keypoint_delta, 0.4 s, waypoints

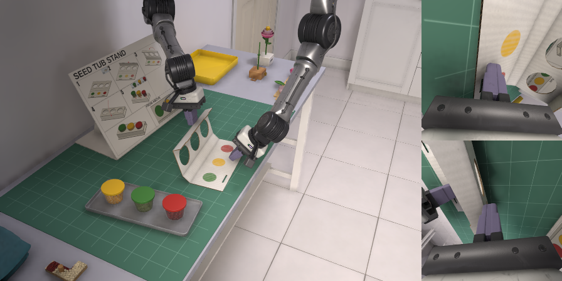R -55 669 1092, 18 98 -7, -91 20 35, 0. L 81 768 1039, -60 76 24, -71 -65 27, 0. Base. Camera 784, 0 57 82, 100 -1 0

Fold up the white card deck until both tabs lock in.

R532500488516494493509498495 L499505501498499502505504499 B500500500
